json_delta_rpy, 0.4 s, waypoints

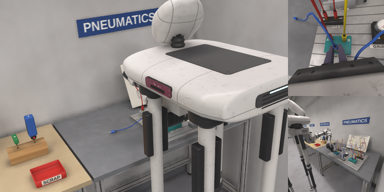R 542 -249 75, 69 17 -70, 24 -97 0, 14. Base. Camera -717 677 892, 79 -47 -39, -53 -85 -6

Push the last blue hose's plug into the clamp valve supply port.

{"arm": {"position": {"x": 1.2, "y": -0.2, "z": -11.1}, "rotation": {"roll": -0.1, "pitch": 0.8, "yaw": -0.1}, "grip": 0.00}}
